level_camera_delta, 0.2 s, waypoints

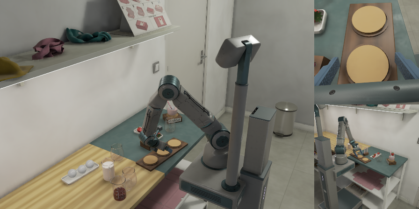R 15 971 1483, 39 71 59, 82 1 -57, 104. Base. Camera 1015, -1 42 91, 100 2 0

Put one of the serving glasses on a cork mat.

R511471485500499499500 B500500500
